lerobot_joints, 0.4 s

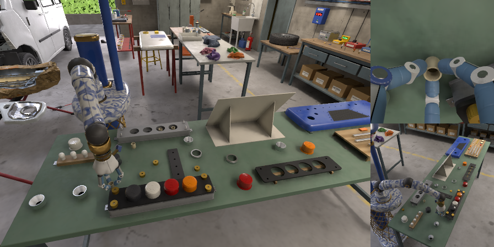R joints -12 63 3 57 -4 59 -15, 660 143 32, 1 -1 -100, 87 50 0, 16, tips 0 -16 146, 14 8 147, -14 8 147. Torso joints 585. Base. Camera 1244 325 700, -81 18 -57, 20 98 1
{"j1.pos": -12.4, "j2.pos": 63.1, "j3.pos": 2.8, "j4.pos": 57.1, "j5.pos": -3.7, "j6.pos": 59.4, "j7.pos": -14.6, "grip.pos": 11, "thumb_x.pos": 0.0, "thumb_y.pos": -15.6, "thumb_z.pos": 146.3, "index_x.pos": 14.4, "index_y.pos": 8.0, "index_z.pos": 146.6, "middle_x.pos": -14.1, "middle_y.pos": 8.1, "middle_z.pos": 146.6, "t1.pos": 584.6, "forward.pos": 0.0, "left.pos": 0.0, "turn_left.pos": 0.0}

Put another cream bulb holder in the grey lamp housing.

{"j1.pos": -12.8, "j2.pos": 57.5, "j3.pos": 3.0, "j4.pos": 60.2, "j5.pos": -3.7, "j6.pos": 61.9, "j7.pos": -14.2, "grip.pos": 1, "thumb_x.pos": 0.0, "thumb_y.pos": -6.6, "thumb_z.pos": 142.0, "index_x.pos": 3.0, "index_y.pos": 1.3, "index_z.pos": 140.7, "middle_x.pos": -2.9, "middle_y.pos": 1.6, "middle_z.pos": 140.4, "t1.pos": 584.6, "forward.pos": 0.0, "left.pos": 0.2, "turn_left.pos": 0.0}
